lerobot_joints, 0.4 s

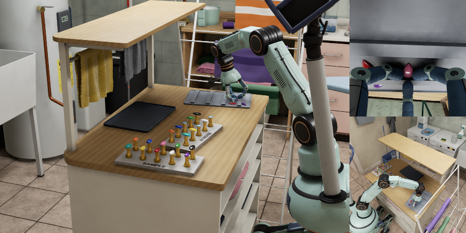R joints 45 28 76 -6 78 67, 335 -403 857, -32 -5 -95, -32 -93 16, 15, tips 0 -16 132, 14 9 132, -12 7 131. Torso joints 82. Base. Camera -60 1735 1600, 29 -89 -36, -95 -31 0
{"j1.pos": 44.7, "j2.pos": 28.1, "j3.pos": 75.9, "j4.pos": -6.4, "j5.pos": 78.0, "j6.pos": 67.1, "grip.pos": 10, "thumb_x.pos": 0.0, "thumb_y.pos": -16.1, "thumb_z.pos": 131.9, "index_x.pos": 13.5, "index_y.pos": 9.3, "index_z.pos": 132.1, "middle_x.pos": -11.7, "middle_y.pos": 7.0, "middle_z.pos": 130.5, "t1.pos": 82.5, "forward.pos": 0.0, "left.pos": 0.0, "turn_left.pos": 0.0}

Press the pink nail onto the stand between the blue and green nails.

{"j1.pos": 44.8, "j2.pos": 27.8, "j3.pos": 75.5, "j4.pos": -6.4, "j5.pos": 78.7, "j6.pos": 67.0, "grip.pos": 7, "thumb_x.pos": 0.0, "thumb_y.pos": -14.0, "thumb_z.pos": 130.6, "index_x.pos": 11.5, "index_y.pos": 5.3, "index_z.pos": 130.2, "middle_x.pos": -11.9, "middle_y.pos": 7.2, "middle_z.pos": 130.3, "t1.pos": 82.5, "forward.pos": 0.0, "left.pos": 0.0, "turn_left.pos": 0.0}
